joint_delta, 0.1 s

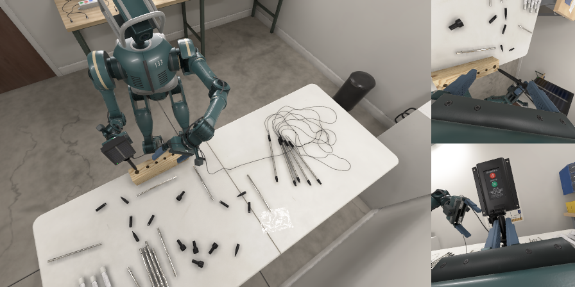R joints 10 5 -4 125 -144 26 -20, 532 -155 1013, 87 34 35, 37 -93 -2, 12. L joints 95 16 -69 50 -64 83 39, 601 15 1027, 0 -71 -70, 3 -70 71, 110. Torso joints 267. Base. Camera 975 74 1770, -46 17 -87, 27 96 4

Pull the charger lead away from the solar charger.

R500501500500501499500488 L500512489505524487702500 B500500500
